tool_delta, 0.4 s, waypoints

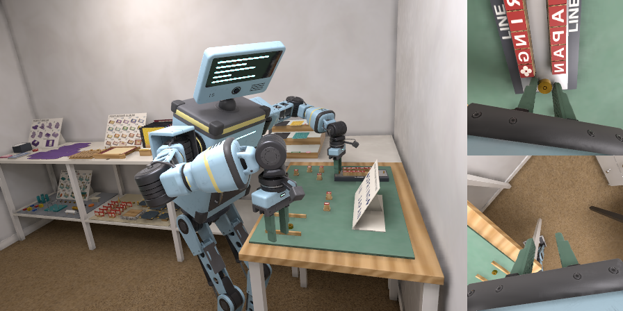R 62 419 702, 0 100 0, -74 1 -67, 36. L 450 585 1501, 0 100 -1, -58 -1 -81, 26. Base. Camera 633, -3 29 96, 99 11 0

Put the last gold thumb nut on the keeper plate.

R500500499 L501539452500499486509 B500500500
